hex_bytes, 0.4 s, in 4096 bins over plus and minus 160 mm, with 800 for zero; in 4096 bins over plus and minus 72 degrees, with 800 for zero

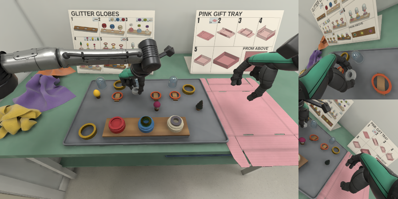R 279 249 274, -1 100 0, -14 0 99, 49, tips 15 15 125, 24 79 126, 6 79 126, -10 41 66, -21 39 59. L -55 358 391, 0 100 0, 65 0 -76, 30, tips 15 -23 124, 24 -67 125, 6 -68 125, -10 -40 59, -21 -40 54. Base. Head 0 35. Camera 417, 0 74 68, 100 0 0

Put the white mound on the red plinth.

8008008008008008007B38008008008008008008008008008008008008008008008018027D680B7F6801D918008008008008008008008008007FB7EF7E47F87F87E6800800800800800
